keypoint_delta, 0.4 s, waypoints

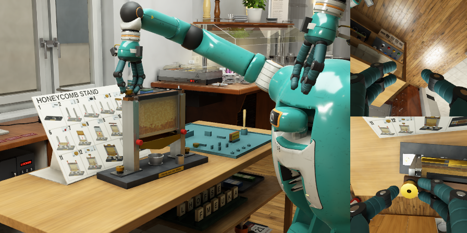R -146 186 1404, -5 99 -13, 59 13 80, 28, tips 0 -23 145, 12 22 146, -12 22 146. L 267 115 931, -27 96 -2, -3 -3 -100, 38, tips 0 28 146, 12 -27 146, -12 -27 147. Base. Camera 480, 0 19 98, 100 0 0

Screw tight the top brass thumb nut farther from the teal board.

R501500500542501498460498504t500501500i500500500m500500500 L500500500499500495500500504t500500500i500500500m500500500 B500500500
